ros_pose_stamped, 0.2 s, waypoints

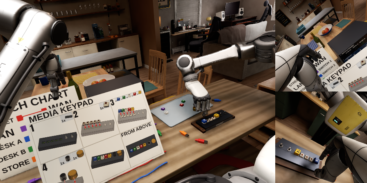R 503 -86 73, 0 0 -100, -100 8 0, 17, tips 15 28 134, 16 73 135, 7 49 75, -11 44 67. L 533 454 333, 0 0 -100, -100 0 0, 104, tips 9 10 133, 25 -112 135, 7 -113 135, -11 -113 131. Base. Camera -8 359 516, 86 -26 -43, -34 -93 -13
right_pose: {position: {x: 0.5029, y: -0.0857, z: 0.0735}, orientation: {x: 0.678, y: -0.735, z: 0.000, w: 0.002}}
right_gripper: {position: 0.0171}
right_thumb: {thumb_x: 0.0148, thumb_y: 0.0276, thumb_z: 0.1339}
right_index: {index_x: 0.0163, index_y: 0.0731, index_z: 0.1350}
right_middle: {middle_x: 0.0068, middle_y: 0.0487, middle_z: 0.0746}
right_ring: {ring_x: -0.0107, ring_y: 0.0435, ring_z: 0.0675}
left_pose: {position: {x: 0.5327, y: 0.4539, z: 0.3334}, orientation: {x: 0.707, y: -0.707, z: 0.001, w: 0.001}}
left_gripper: {position: 0.1037}
left_thumb: {thumb_x: 0.0088, thumb_y: 0.0099, thumb_z: 0.1331}
left_index: {index_x: 0.0249, index_y: -0.1125, index_z: 0.1348}
left_middle: {middle_x: 0.0065, middle_y: -0.1126, middle_z: 0.1353}
left_ring: {ring_x: -0.0114, ring_y: -0.1132, ring_z: 0.1313}
base: {forward: 0.0000, left: 0.0000, turn_left: 0.000}

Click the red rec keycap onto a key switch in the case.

right_pose: {position: {x: 0.5653, y: -0.0911, z: 0.0745}, orientation: {x: 0.554, y: -0.833, z: 0.000, w: 0.001}}
right_gripper: {position: 0.0168}
right_thumb: {thumb_x: 0.0150, thumb_y: 0.0271, thumb_z: 0.1335}
right_index: {index_x: 0.0165, index_y: 0.0730, index_z: 0.1349}
right_middle: {middle_x: 0.0068, middle_y: 0.0486, middle_z: 0.0765}
right_ring: {ring_x: -0.0107, ring_y: 0.0432, ring_z: 0.0704}
left_pose: {position: {x: 0.5343, y: 0.4533, z: 0.3326}, orientation: {x: 0.707, y: -0.707, z: 0.000, w: 0.001}}
